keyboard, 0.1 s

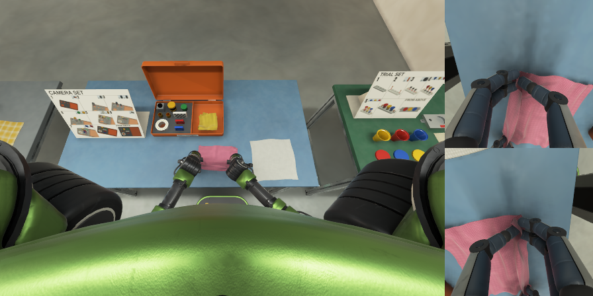R 68 935 235, 0 100 -4, -9 -4 -100, 0, tips 0 -7 143, 12 7 145, -12 5 145. L -139 934 250, 0 100 -3, -2 3 100, 0, tips 0 6 143, 12 -7 145, -12 -7 145. Base. Head 0 69. Camera 953, 0 93 36, 100 0 0

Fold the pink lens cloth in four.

-
